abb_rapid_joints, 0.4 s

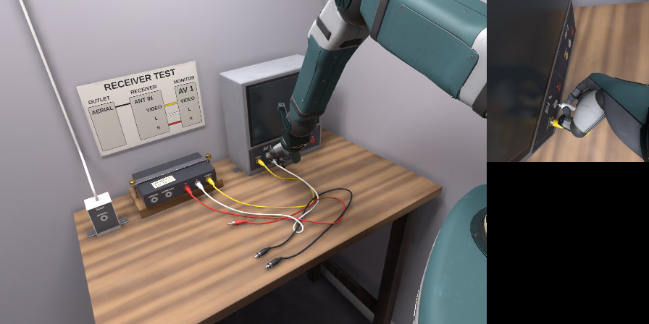R joints 34 64 87 -2 108, 631 -350 39, 80 15 -58, -34 -68 -65, 0, tips 18 35 106, 18 56 108, 6 45 63. Torso joints 717. Camera 151 368 568, 54 -66 -52, -80 -59 -8
MoveAbsJ [33.8,63.6,87.0,-1.8,108.5], vmax, fine, tool0;
g_MoveTo 0.3;
Set_thumb [17.5,35.3,105.7];
Set_index [18.5,56.0,108.3];
Set_middle [6.3,45.2,62.6];
Set_torso [717.4];

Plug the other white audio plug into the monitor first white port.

MoveAbsJ [34.0,63.5,84.5,5.0,104.1], vmax, fine, tool0;
g_MoveTo 0.0;
Set_thumb [20.6,45.3,101.7];
Set_index [20.5,45.0,101.3];
Set_middle [6.3,45.2,62.7];
